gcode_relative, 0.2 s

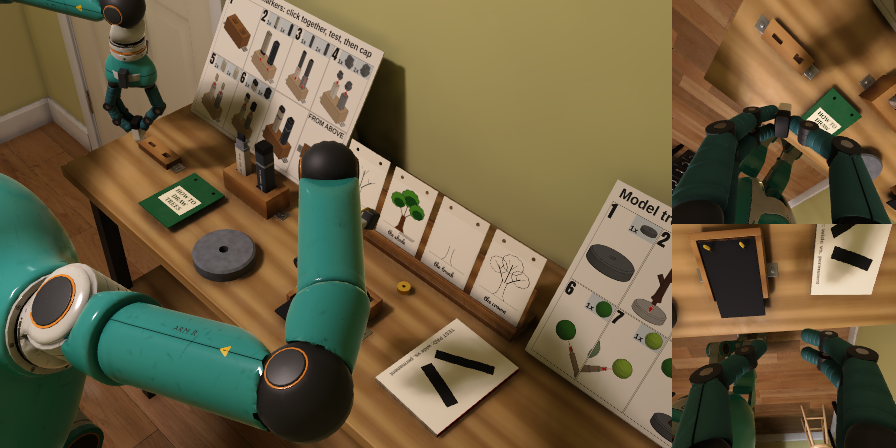R 388 -335 158, -1 -1 -100, -1 -100 1, 37, tips 0 -28 145, 12 27 146, -12 27 146. L 444 236 142, -3 6 -100, 61 -79 -7, 10, tips 0 12 144, 12 -14 146, -12 -15 146. Base. Camera -109 -860 980, 51 53 -68, 72 -69 1

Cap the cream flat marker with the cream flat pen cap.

T1 G91 G1 X0.0 Y0.0 Z0.0 A0.0 B0.0 C0.0 S36.8
T2 G91 G1 X25.6 Y-30.7 Z19.5 A0.0 B0.1 C11.1 S0.0
